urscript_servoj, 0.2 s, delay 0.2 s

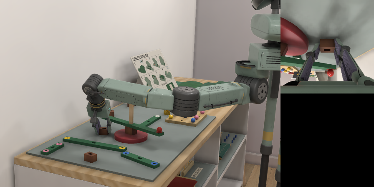R joints -47 89 86 69 63 86 -104, 827 20 38, -6 -50 -87, 99 -13 0, 37. Torso joints 609. Base. Camera 542 1618 585, 8 -97 -24, -100 -9 2
servoj([-0.8277, 1.5610, 1.4930, 1.2059, 1.0996, 1.5072, -1.8201])
rq_move(175)
set_torso([0.609])
set_base([0.000, 0.000, 0.0000])

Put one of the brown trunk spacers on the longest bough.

servoj([-0.8239, 1.5687, 1.4881, 1.1997, 1.0942, 1.5187, -1.8146])
rq_move(195)
set_base([0.000, 0.000, 0.0001])
